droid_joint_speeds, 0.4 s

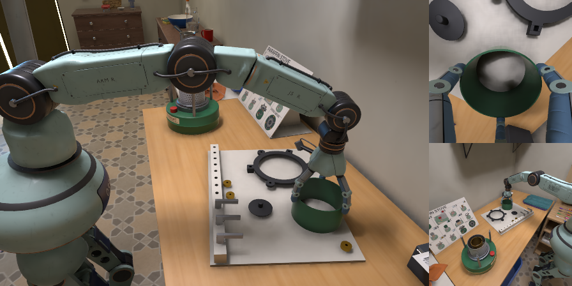R joints 16 70 40 1 66 -11, 664 -196 85, 0 0 -100, 100 -10 0, 130, tips 0 -72 148, 63 37 147, -63 37 147. Torso joints 315. Base. Camera 228 -729 644, 21 82 -53, 97 -26 -1

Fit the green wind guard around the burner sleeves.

[0.00, -0.10, 0.06, 0.00, 0.03, -0.01, 0.19, 0.000, -0.022, 0.003, 0.031, 0.017, 0.010, -0.031, 0.017, 0.009, 0.000, 0.000, 0.000, 0.000]
